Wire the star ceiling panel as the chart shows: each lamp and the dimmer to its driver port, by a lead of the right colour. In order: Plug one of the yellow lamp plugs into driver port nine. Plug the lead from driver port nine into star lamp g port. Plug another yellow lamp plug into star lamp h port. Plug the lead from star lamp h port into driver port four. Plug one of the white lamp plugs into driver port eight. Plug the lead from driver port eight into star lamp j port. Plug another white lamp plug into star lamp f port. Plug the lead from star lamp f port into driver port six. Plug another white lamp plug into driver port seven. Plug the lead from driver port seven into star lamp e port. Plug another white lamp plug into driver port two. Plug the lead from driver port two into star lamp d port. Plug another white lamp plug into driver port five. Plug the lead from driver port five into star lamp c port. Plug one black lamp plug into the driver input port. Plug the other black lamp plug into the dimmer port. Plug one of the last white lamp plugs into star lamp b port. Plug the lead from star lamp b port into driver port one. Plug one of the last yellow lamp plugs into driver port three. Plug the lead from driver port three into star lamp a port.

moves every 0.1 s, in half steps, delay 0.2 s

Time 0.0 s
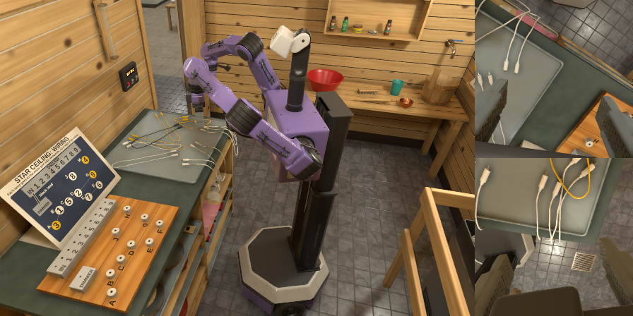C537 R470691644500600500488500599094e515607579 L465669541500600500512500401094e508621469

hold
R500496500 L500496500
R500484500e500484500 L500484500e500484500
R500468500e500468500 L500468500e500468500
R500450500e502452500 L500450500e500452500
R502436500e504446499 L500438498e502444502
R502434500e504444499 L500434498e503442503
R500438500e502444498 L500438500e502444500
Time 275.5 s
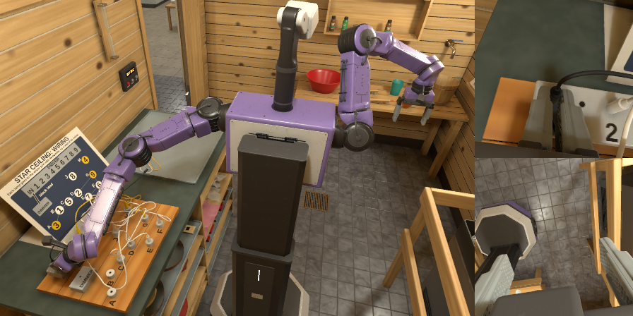C537 R671662529500600500597500476094e594578510 L351731414429568518524500597011e415661477

L498506502500500498500
L500500502
L500498502500500500500
L500496502
hold
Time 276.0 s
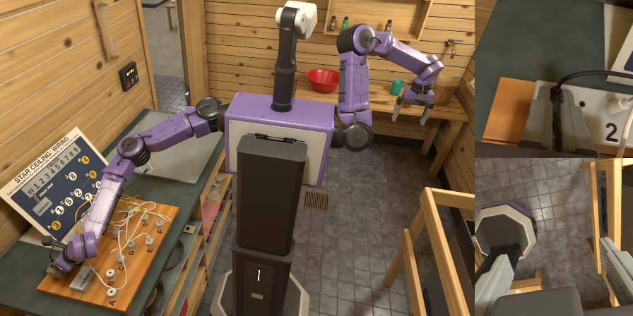C537 R670662529500600500597500476094e594578510 L351731414429568518524500597011e415660477

hold
hold
L500500500
L500502500502502500510
L500502500502502502506
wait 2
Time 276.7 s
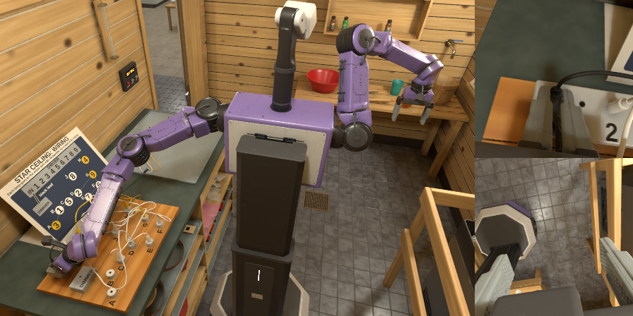C537 R670662529500600500597500476094e594578510 L351731414429568518525500597021e415660477

L502500498
L515486497
L532470493
L552450487
L565438484500500498506
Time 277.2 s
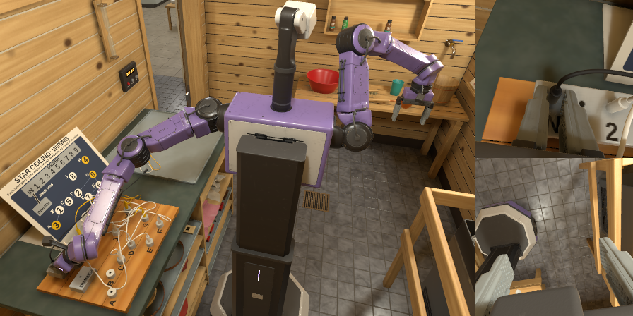C537 R670662529500600500597500476094e594578510 L353731414429567519525500597017e414660478

L569436482
L561442485
L541462489
L522478495
hold
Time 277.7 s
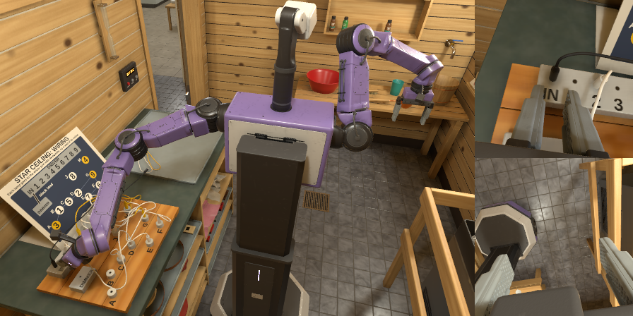C537 R670662529500600500597500476094e594578510 L365719411429568518525500597023e412655480

hold
L500500500
hold
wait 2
L502482509502498498500
L505462522505496495500
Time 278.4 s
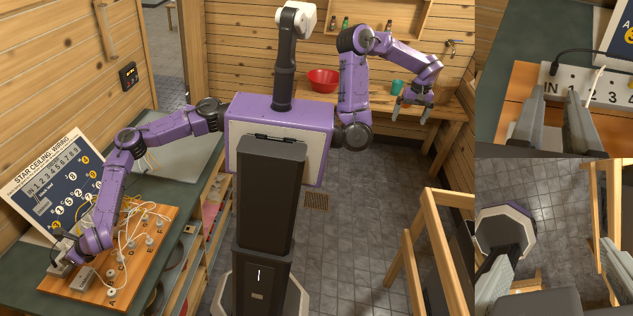C537 R670662529500600500597500476094e594578510 L367717410429568519525500597023e412655480

L510432549511490488500
L515414579518484482500
L522418613526478473500
L527436637532472466500
L532462652533468460500
